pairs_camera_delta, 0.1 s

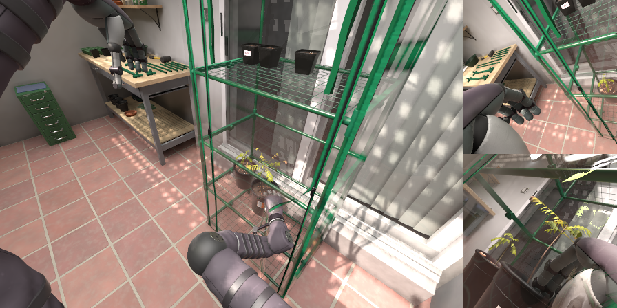R 166 221 967, -1 3 100, -2 -100 3, 3, tips 15 30 139, 20 48 141, 5 47 141, -13 56 138, -27 58 120. L -226 -181 449, 0 80 60, -1 60 -80, 114, tips 15 24 137, 21 -109 141, 4 -109 140, -13 -110 136, -28 -111 118. Camera 1356, 0 -80 -60

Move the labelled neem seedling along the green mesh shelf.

R: position x=-21 y=-13 z=+20 rotation rx=+0.9 ry=-4.8 rz=-3.6 grip=-3 thumb thumb_x=+2 thumb_y=+25 thumb_z=-8 index index_x=-2 index_y=-14 index_z=-7 middle middle_x=+0 middle_y=-7 middle_z=-4 ring ring_x=+0 ring_y=-5 ring_z=-3 | L: position x=+0 y=+0 z=+0
